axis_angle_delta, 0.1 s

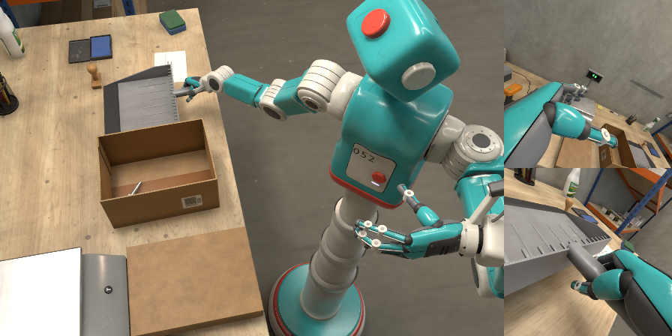R -30 -588 971, 32 -28 -91, -38 -91 14, 7, tips 11 20 83, 17 48 86, 4 24 69, -5 20 57, -13 24 59. L 333 66 1482, -27 -95 -16, -96 27 4, 63, tips 10 8 81, 14 -69 82, 3 -70 83, -8 -70 80, -19 -69 68. Camera 649 78 1958, -48 -30 -82, -55 83 1

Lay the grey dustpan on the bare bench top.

right position: 0.0 0.0 -2.4; rotation: -0.65 -0.75 -0.06 0.5; gripper: 0.0; thumb: -0.2 0.7 -0.1; index: 0.0 -0.5 -0.1; middle: 0.0 -0.1 -0.1; ring: 0.1 -0.1 -0.7; little: 0.0 0.1 0.1
left position: 0.0 0.0 -2.5; rotation: 0.89 0.18 0.43 0.1
